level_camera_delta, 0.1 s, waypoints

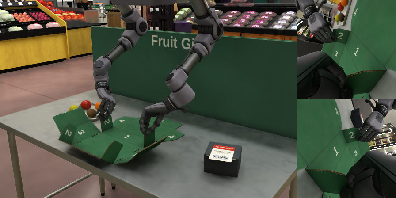R -223 554 1443, -35 82 -45, 74 -6 -67, 0, tips 14 42 123, 21 54 126, 5 55 125, -11 47 122, -29 50 110. L -15 555 1266, -39 82 -42, 78 5 -62, 0, tips 15 -43 123, 21 -55 125, 5 -55 126, -11 -49 121, -29 -50 110. Base. Camera 1423, -1 31 95, 100 2 0

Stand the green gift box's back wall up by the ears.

R498501498504500496500t505530484i498480491m500490495r500500500l500500500 L498501498504500496500t505471485i498519491m500511495r500500500l500500500 B500500500
